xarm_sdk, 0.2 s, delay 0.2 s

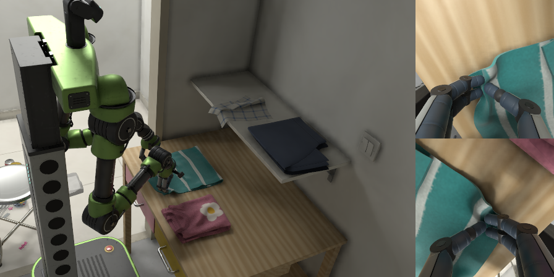R 365 -48 768, 0 0 -100, -79 -61 0, 0, tips 0 -6 142, 12 8 144, -12 8 144. L 368 147 768, 0 0 -100, 89 -45 0, 0, tips 0 8 142, 12 -9 144, -12 -10 144. Base. Camera -274 -1381 2104, 43 69 -58, 88 -46 10
right.set_servo_cartesian([364.6, -47.9, 767.6, -179.9, 0.1, -52.1])
right.set_gripper_position(0)
right.move_thumb(0.0, -6.3, 141.6)
right.move_index(11.5, 8.0, 143.9)
right.move_middle(-11.5, 7.7, 143.7)
left.set_servo_cartesian([368.0, 147.1, 767.6, 179.8, -0.1, 63.1])
left.set_gripper_position(0)
left.move_thumb(0.0, 7.8, 141.7)
left.move_index(11.5, -9.0, 143.7)
left.move_middle(-11.5, -9.7, 144.3)
base.move(0.0, 0.0, 0.0)

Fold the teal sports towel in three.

right.set_servo_cartesian([368.6, -44.6, 767.0, -179.8, 0.1, -52.1])
right.move_thumb(0.0, 9.2, 134.7)
right.move_index(11.5, -5.3, 139.4)
right.move_middle(-11.5, -4.7, 139.2)
left.set_servo_cartesian([372.8, 144.5, 767.1, 179.8, -0.1, 63.1])
left.move_thumb(0.0, -7.4, 134.7)
left.move_index(11.5, 3.7, 138.8)
left.move_middle(-11.5, 4.9, 139.2)
base.move(0.1, 0.0, 0.0)
